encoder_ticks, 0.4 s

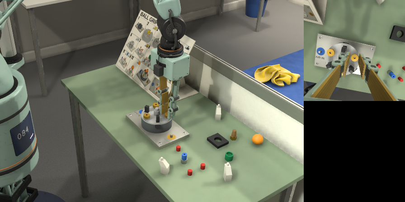R joints -25 42 125 -1 13 -29, 589 261 855, 0 0 -100, 82 -58 0, 29. Torso joints 157. Base. Camera 865 -923 1693, -23 80 -55, 96 28 1
1761,2522,3471,2037,2200,1721,29,157,0,0,2048

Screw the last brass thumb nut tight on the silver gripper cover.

1762,2522,3470,2037,2201,1723,13,157,0,0,2048
